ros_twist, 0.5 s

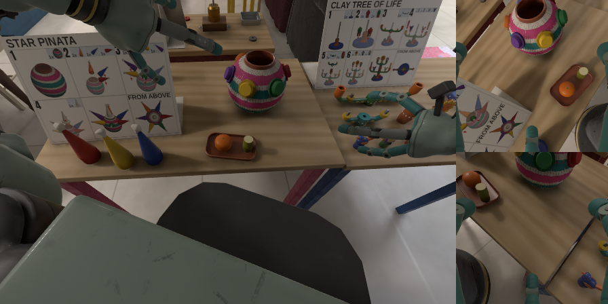R 471 -160 182, 42 75 -51, 70 -63 -34, 131, tips 0 -74 147, 63 37 147, -63 37 147. L 413 240 319, 71 -25 -66, -18 -97 17, 142, tips 0 82 147, 71 -41 147, -71 -41 147. Base. Head 20 56. Camera 91 24 511, 52 19 -83, 34 -94 0

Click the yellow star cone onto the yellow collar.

right_twist: {linear: {x: 0.019, y: -0.030, z: 0.154}, angular: {x: -0.18, y: 0.36, z: -0.85}}
right_gripper: {position: 0.097}
right_thumb: {thumb_x: 0.000, thumb_y: 0.020, thumb_z: 0.000}
right_index: {index_x: -0.031, index_y: -0.017, index_z: 0.000}
right_middle: {middle_x: 0.030, middle_y: -0.017, middle_z: 0.000}
left_twist: {linear: {x: 0.000, y: 0.000, z: 0.000}, angular: {x: 0.00, y: 0.00, z: 0.00}}
left_gripper: {position: 0.142}
left_thumb: {thumb_x: 0.000, thumb_y: 0.000, thumb_z: 0.000}
left_index: {index_x: 0.000, index_y: 0.000, index_z: 0.000}
left_middle: {middle_x: 0.000, middle_y: 0.000, middle_z: 0.000}
cmd_vel: {linear: {x: 0.000, y: 0.000}, angular: {z: 0.000}}
head: {pan: 0.00, tilt: 0.00}
